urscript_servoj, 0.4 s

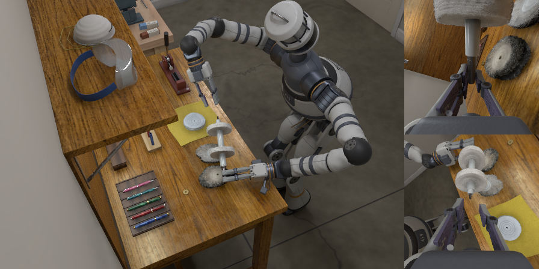R joints 137 19 90 67 -47 -86 -8, 458 12 1012, -11 50 -86, 86 -39 -34, 31. L joints 150 69 15 125 -54 47 -103, 516 274 866, 95 -31 -5, -16 -34 -93, 14. Torso joints 378. Camera 867 1054 2057, -22 -63 -74, -92 39 -6
servoj([2.3953, 0.3229, 1.5732, 1.1620, -0.8227, -1.5043, -0.1333]) # right
rq_move(188) # right
servoj([2.6242, 1.1988, 0.2574, 2.1754, -0.9479, 0.8278, -1.8038]) # left
rq_move(225) # left
set_torso([0.378])

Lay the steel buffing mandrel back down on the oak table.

servoj([2.3999, 0.3211, 1.5745, 1.1596, -0.8216, -1.5080, -0.1317]) # right
servoj([2.7645, 1.3929, 0.2078, 2.1103, -1.1084, 0.6116, -1.6936]) # left
rq_move(255) # left
set_torso([0.377])
